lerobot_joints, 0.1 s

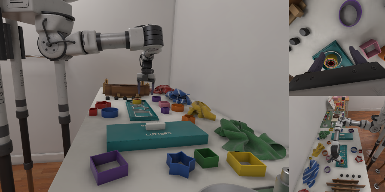R joints -12 98 -100 99 -83 79 20, 492 454 74, 0 0 -100, 100 1 0, 76. Torso joints 635. Base. Camera 716 -567 272, -22 95 -21, 97 23 4
{"j1.pos": -12.2, "j2.pos": 98.0, "j3.pos": -99.6, "j4.pos": 99.3, "j5.pos": -83.4, "j6.pos": 79.3, "j7.pos": 19.7, "grip.pos": 69, "t1.pos": 635.4, "forward.pos": 0.0, "left.pos": 0.0, "turn_left.pos": 0.0}

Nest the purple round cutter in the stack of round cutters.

{"j1.pos": -18.1, "j2.pos": 96.6, "j3.pos": -100.0, "j4.pos": 86.5, "j5.pos": -82.8, "j6.pos": 80.4, "j7.pos": 13.0, "grip.pos": 69, "t1.pos": 635.4, "forward.pos": 0.0, "left.pos": 0.0, "turn_left.pos": 0.0}
